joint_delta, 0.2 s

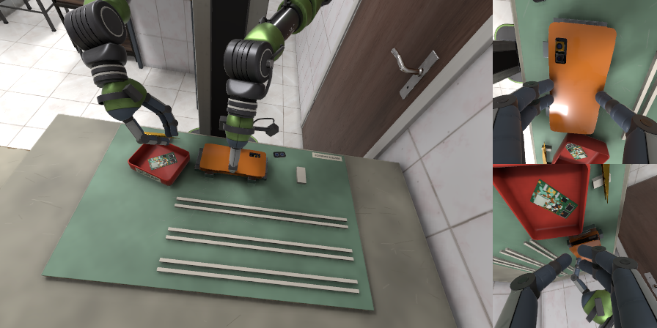R joints -2 -16 101 25 -43 -159, 441 -92 953, 8 63 -78, -96 26 11, 8, tips 0 -13 145, 12 12 147, -12 12 147. L joints -26 -7 92 -18 -53 -148, 437 69 901, -6 -1 -100, 100 -3 -6, 56, tips 0 37 145, 12 -36 146, -12 -36 146. Torso joints 827. Base. Camera 797 59 1388, -57 7 -82, -6 99 13

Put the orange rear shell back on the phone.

R500500500500500500501t500500500i500500501m500500500 L499503490497503502485t500493498i500506499m500506499 B500500500
